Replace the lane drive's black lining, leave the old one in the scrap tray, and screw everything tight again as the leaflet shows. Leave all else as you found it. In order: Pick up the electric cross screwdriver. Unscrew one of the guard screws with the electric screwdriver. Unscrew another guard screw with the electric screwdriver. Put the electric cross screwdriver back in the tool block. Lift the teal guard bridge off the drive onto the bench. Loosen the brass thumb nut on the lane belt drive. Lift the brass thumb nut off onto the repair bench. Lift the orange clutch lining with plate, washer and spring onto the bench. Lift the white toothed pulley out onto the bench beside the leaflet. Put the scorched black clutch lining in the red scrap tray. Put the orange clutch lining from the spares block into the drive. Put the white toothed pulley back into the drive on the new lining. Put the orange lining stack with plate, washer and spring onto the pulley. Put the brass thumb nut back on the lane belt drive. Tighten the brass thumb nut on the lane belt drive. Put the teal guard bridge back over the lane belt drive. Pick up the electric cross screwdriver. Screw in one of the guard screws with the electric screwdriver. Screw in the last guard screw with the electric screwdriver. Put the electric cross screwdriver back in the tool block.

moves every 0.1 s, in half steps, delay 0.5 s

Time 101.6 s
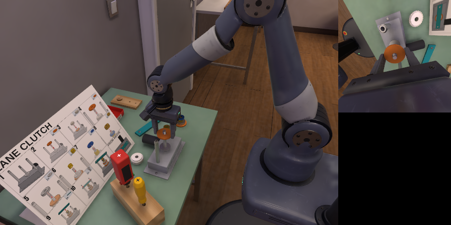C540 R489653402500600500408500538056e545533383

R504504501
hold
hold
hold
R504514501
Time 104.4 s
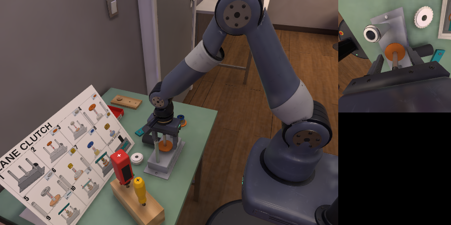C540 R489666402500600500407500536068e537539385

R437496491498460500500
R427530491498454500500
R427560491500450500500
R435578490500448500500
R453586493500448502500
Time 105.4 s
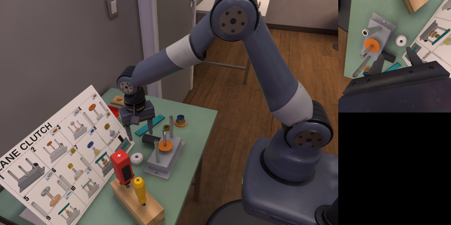C540 R466653399501600500410501457065e531543382

hold
R502498500500500500500
hold
R502498500
hold
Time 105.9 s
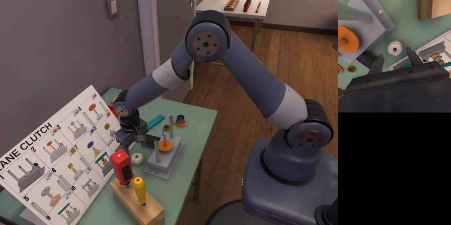C540 R461672398501600500431501428065e520555384

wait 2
R502516500
R502534500
R502542500
R502538500
R502526500
R502510500
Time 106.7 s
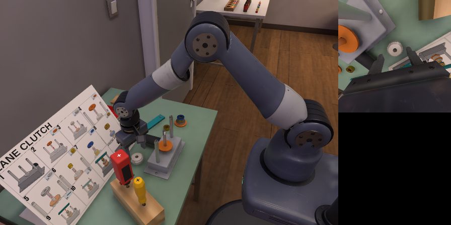C540 R461673398501600500431501427065e519555384

R502500500500500502500
hold
R502498500
R502500500500500500460
R502498500500500500460
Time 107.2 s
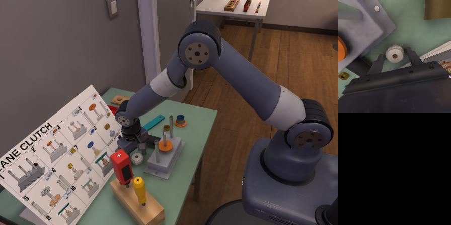C540 R461682398501600500431501427065e515560385

R502498500500500500460
R502498500500500500460
R502498500500500500490
R502500500500500500490
R502500500500500500490
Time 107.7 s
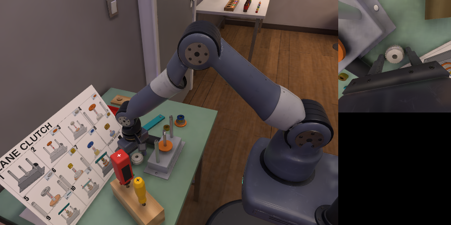C540 R461682398500600500431500427058e515560385

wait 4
R502484500500502500500
R502468500500506500500
R502452500500516500500
R504444501500528500500
R506440501500536500500
R508436501500538500500
R510436501500538500500
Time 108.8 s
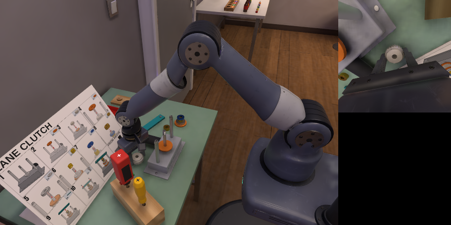C540 R461681398500600500431500428049e516560385

R512436502500538500500
R516438502500538500500
R520438503500538500500
R526442504500538498500
R534444505500538498500
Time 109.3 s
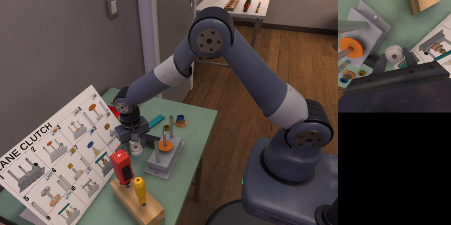C540 R461667398500600500415500448049e522551383

R542454506500538500500
R549462507500538500500
R557476509500538500500
R561490509500536500500
R561502509500536498500
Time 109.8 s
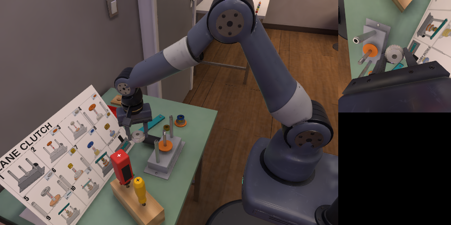C540 R465652399500600500402500478049e532542382

R557508509500534498500
R544510506500526500500
R530508504500518500500
R516504502500510500500
hold
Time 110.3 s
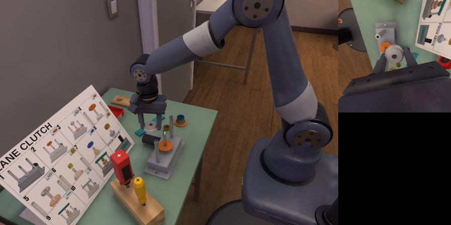C540 R479642401499600500401500517049e544534381

R502498500
hold
R502500500
R502504500
R500508502
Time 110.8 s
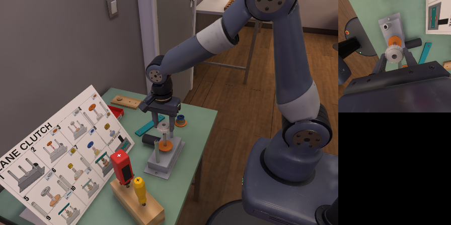C540 R489645402500600499407500538049e550531381

R500512502
R502516500
R502518500
R502518500
R502518500
R502516500
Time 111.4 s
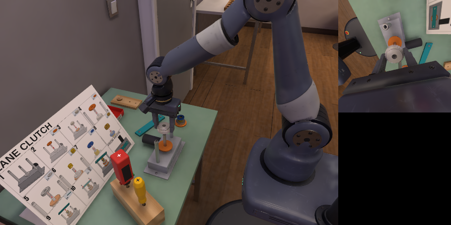C540 R489646402500600499407500538049e549531381

R502512500
hold
hold
R500508498
R499506496
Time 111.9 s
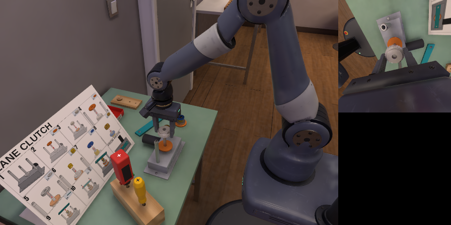C540 R489650402500600500407500538049e546533382

R501504496
hold
R504498499500500500500
R506498501
R506498503
R504498503
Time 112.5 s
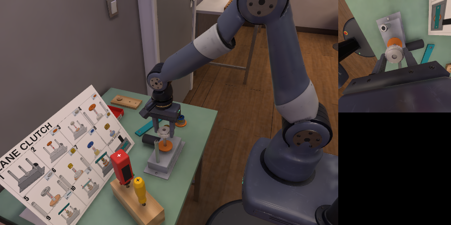C540 R489651402500600500407500538049e546533382

R502498502
R500498502
R498498502
R498498500
R500498498
R501500496
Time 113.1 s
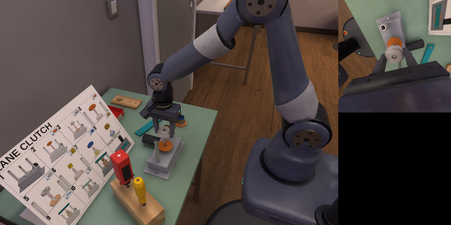C540 R489651402500600500407500538049e546533382

R502502498
R504504501
hold
hold
hold
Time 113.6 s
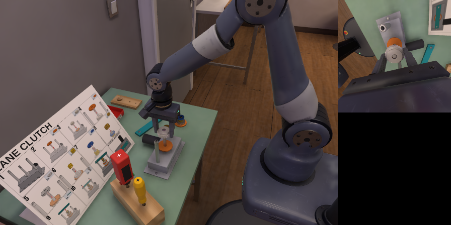C540 R489651402500600500407500538049e545533382

R502514500
R502530500
R502544500
R502550500
R502546500
R502532500
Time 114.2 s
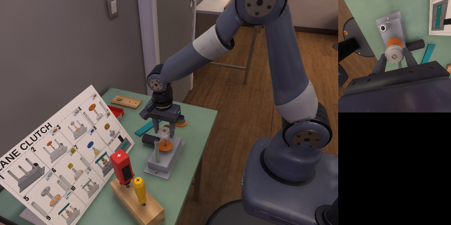C540 R489652402500600500407500538049e545533382

R502516500
R502506500
hold
R502500500
hold
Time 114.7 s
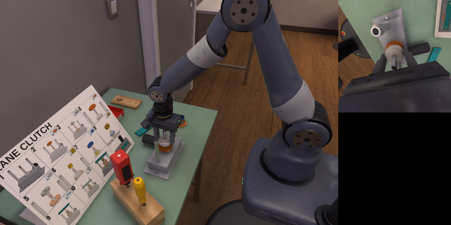C540 R489663402500600500407500538049e538538385

hold
R502500500500500500515
R502500500500500500512
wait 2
R502490502
R503476505
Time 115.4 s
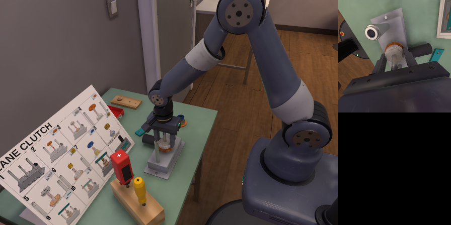C540 R489665402500600500407500538049e537539385

R509470520500500500511
R516478543
R522488566
R528496583
R533502592
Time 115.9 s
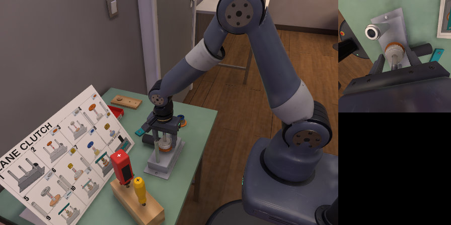C540 R489665402500600500407500538061e537539385

R534506594
R534508596
R532512596
R532518594
R531524588
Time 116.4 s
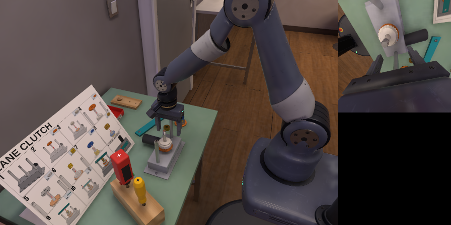C540 R493660413500600500407500538072e542537391

R524526568
R516530545
R509524522
R505512507
hold
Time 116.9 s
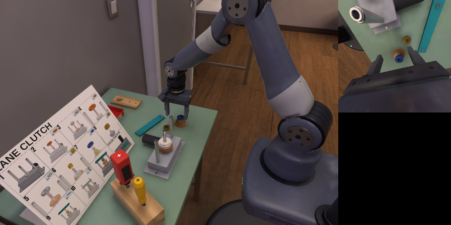C540 R502663442500600500407500538072e545542405

R500498500
hold
hold
hold
hold
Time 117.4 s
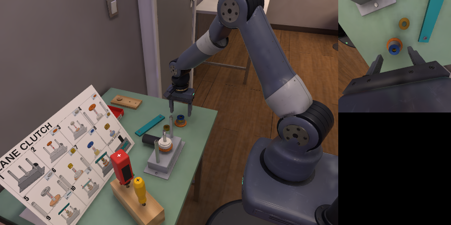C540 R506670452500600500407500538072e544547413

R500512498
R500526498
R502544498
R502552498
R502546498
R500534498
R500518498
R502508498
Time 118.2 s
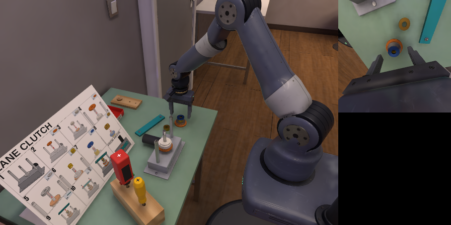C540 R506674452500600500407500538072e543548414

R502502500
hold
hold
R502498498500500500460
R502498498500500500460
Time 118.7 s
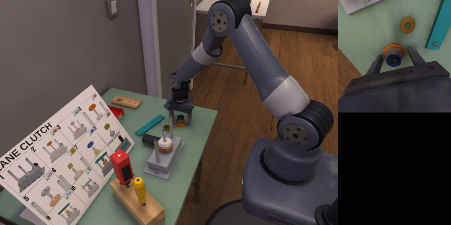C540 R506683452500600500407500538072e539555418

R500498498500500500460
R500500500500500500460
R502500500500500500490
R502500500500500500490
R502500500500500500490
hold
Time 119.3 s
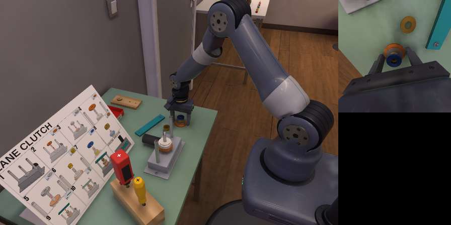C540 R506683452500600500407500538058e539555418

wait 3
R500484498
R500466498
R501440496
R499420494
R496408485
R494404475
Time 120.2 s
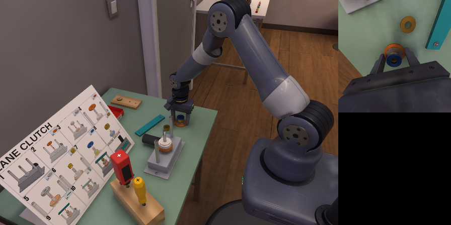C540 R506683452501600500407500538056e539555418

R489408464
R485414453
R480422442
R480432432
R477444424
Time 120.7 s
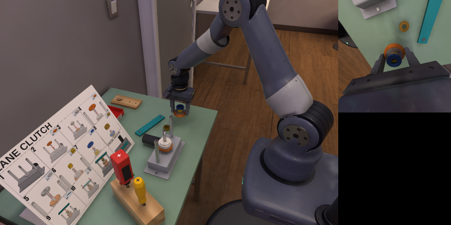C540 R505667451500600500407500538056e545545411

R474452417
R473462413
R471470411
R471484413
R472500417
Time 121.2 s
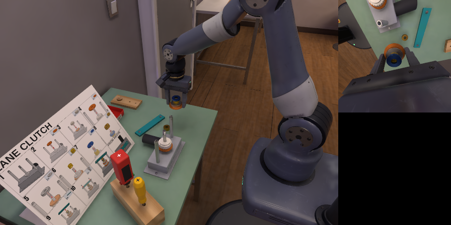C540 R500644435500600500407500538056e552534396

R479520434
R487536454
R494542475
R498536490
R500520498
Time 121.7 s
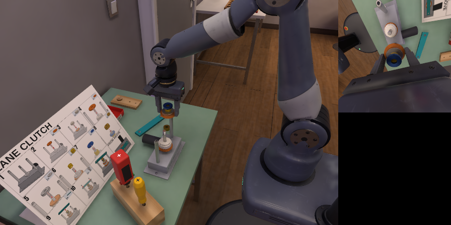C540 R493636413500600500407500538056e555529383

hold
hold
hold
R502502502
R502508502
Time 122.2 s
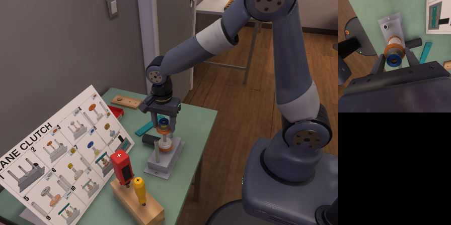C540 R489645402500600500407500538056e549531381

R502512502
R502516500
R502518500
R502518500
R502516500
R502514500
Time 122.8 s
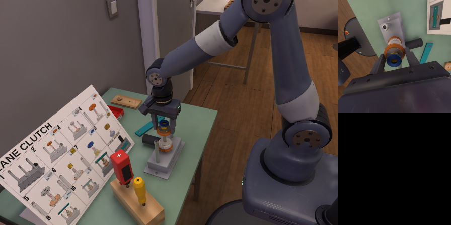C540 R489647402500600500407500538056e548532382

R502510500
hold
hold
hold
R502512500
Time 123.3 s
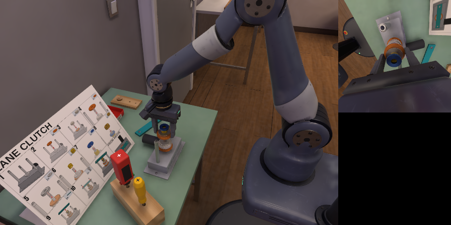C540 R489652402500600500407500538056e545533383

R502526500
R502530500
R502526500
R502516500
R502506500
R502500500
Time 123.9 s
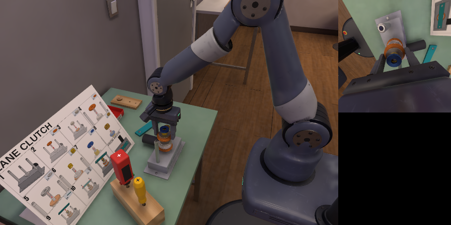C540 R489655402500600500407500538056e544534383

hold
hold
R502500500500500500514
R502500500500500500512
hold
hold
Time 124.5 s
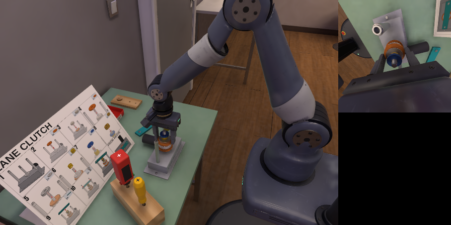C540 R489660402500600500407500538056e540537385

R502488500
R502470500500496500500
R501444506500488500477
R501418518500478500500
R502416539500472500500
R503432561500470500500
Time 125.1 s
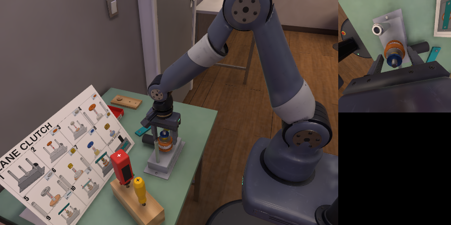C540 R489661402500600500407500538068e540537385

R504460583500470500500
R503484600500470500500
R502512606500468500500
R501534599500468500500
R503558585500468500500
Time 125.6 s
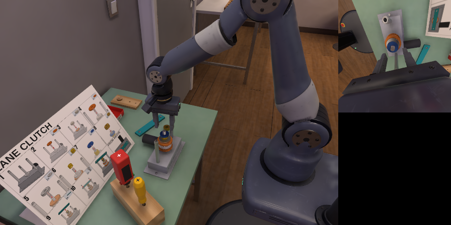C540 R489645407500600500403500524045e549531383

R503580563500468500500
R502596543500468502500
R502602525502468502500
R502590512502472500500
R501568504502480500500
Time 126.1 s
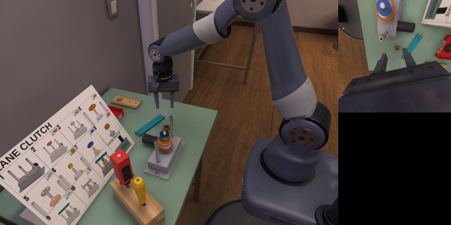C540 R490643432500600500400500495045e547535394

R502542500500488502500
R502516498
hold
R502498498502500500500
hold
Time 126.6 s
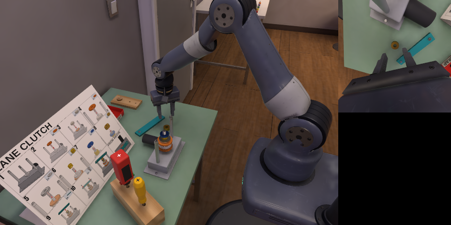C540 R490665443500600500405500469045e537548407

hold
hold
hold
R500518500
R500538500
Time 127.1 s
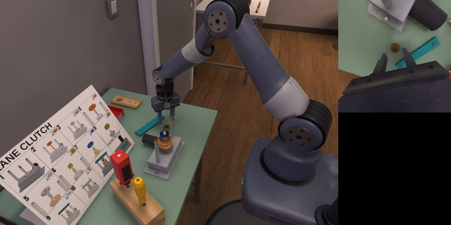C540 R490673443500600500408500461045e535551409

R502548500
R500542500
R502526498
R502510498
hold
hold
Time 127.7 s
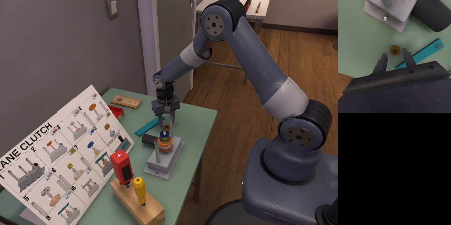C540 R490678443500600500408500461045e533553410

R500498500500500500460
R500498500500500500460
R502498500500500500461
hold
hold
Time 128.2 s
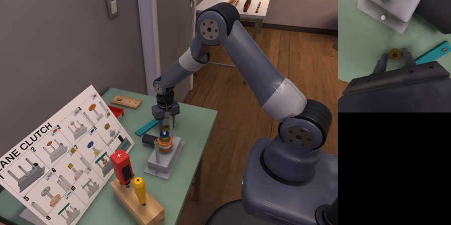C540 R490683443500600500408500461045e531557412

hold
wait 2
R500484498
R500466498500498500500
R502442498500490500500
R502422498500484500500
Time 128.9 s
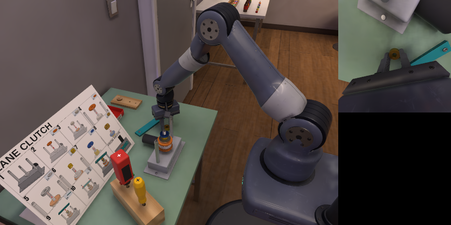C540 R490683443500600500408500461028e531557412

R501408494498482500500
R500400488498480500500
R501398482500478500500
R502404474500480500500
R502412462500480500500
R499422449498480500500
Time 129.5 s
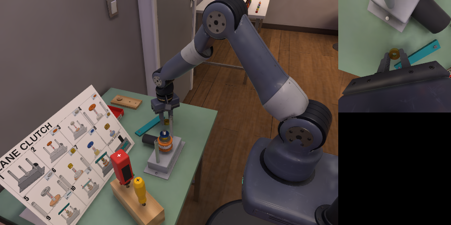C540 R490672443500600501410500456028e535551408

R500442435498480500500
R499464423500482500500
R501488413500482500500
R500506405500480500500
R500520407498480500500
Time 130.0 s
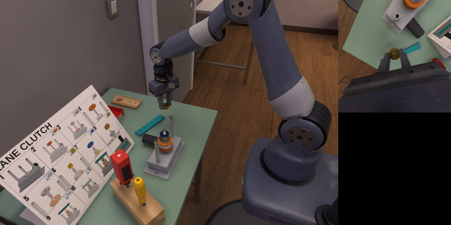C540 R490646437500600500420500439028e546537397

R500526417498480500500
R502530448498486500500
R502528472500492500500
R501518490500496502500
hold
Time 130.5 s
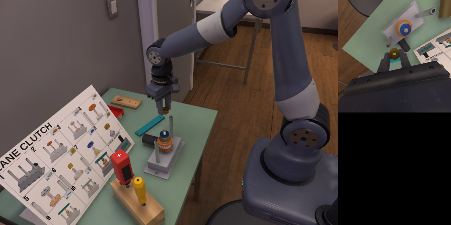C540 R489638415500600501433501426028e551531385

hold
hold
R500502500
R500506500
R500510500
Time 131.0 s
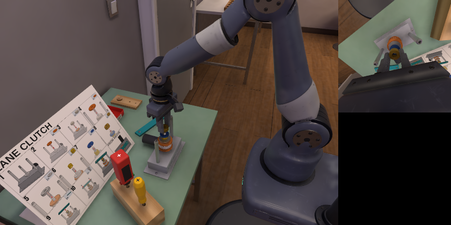C540 R489645402500600500442500419028e549531381

R502512500
R502512500
R502510500500508500500
R504506501500548498500
R504502501500592498500
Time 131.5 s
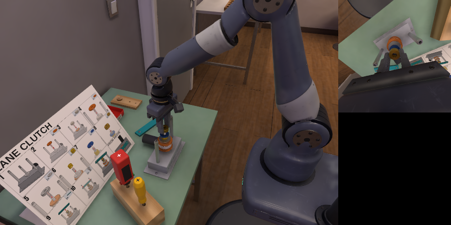C540 R489646402500600500442500419028e548531381

R504502501500612498500
R504502501502618498500
R504502501502620498500
R504502501502620498500
R504502499500620498500
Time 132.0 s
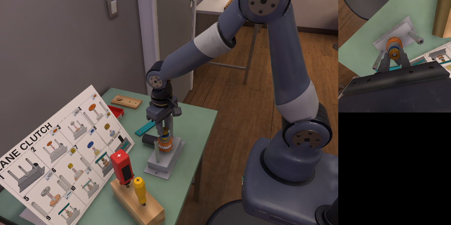C540 R489649402500600500430500428028e547532382

R504502499500618498500
R502502498500618498500
R502502498500620498500
R502502498500620498500
R502502498500618498500
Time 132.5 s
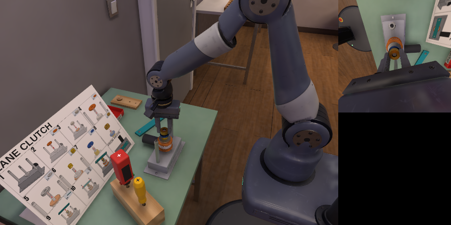C540 R489649402500600500404500527028e547532382

R502502498500620498500
R500502500500620498500
R500502500502620500500
R500502500502620500500
R500502500502620500500
